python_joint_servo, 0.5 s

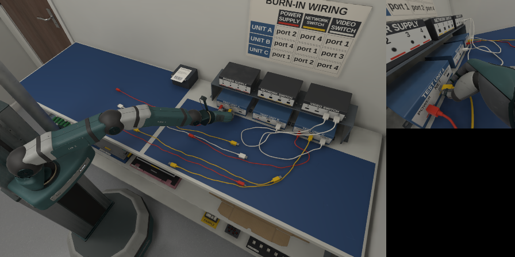R joints -52 78 43 -4 71, 563 712 893, -7 84 -54, 100 6 -4, 4, tips 15 33 124, 16 59 125, 6 45 63. Torso joints 632. Base. Camera 880 -56 1819, -37 50 -78, 87 48 -10
arm.servo_j([-0.913, 1.361, 0.752, -0.064, 1.236])
arm.gripper.move(0.004)
arm.move_thumb(0.015, 0.033, 0.124)
arm.move_index(0.016, 0.059, 0.125)
arm.move_middle(0.006, 0.045, 0.063)
torso.move(0.632)
base.move(0.000, 0.000, 0.000)

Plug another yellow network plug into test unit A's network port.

arm.servo_j([-0.921, 1.361, 0.752, -0.066, 1.236])
arm.gripper.move(0.000)
arm.move_thumb(0.019, 0.060, 0.113)
arm.move_index(0.021, 0.031, 0.112)
base.move(0.000, 0.000, -0.001)
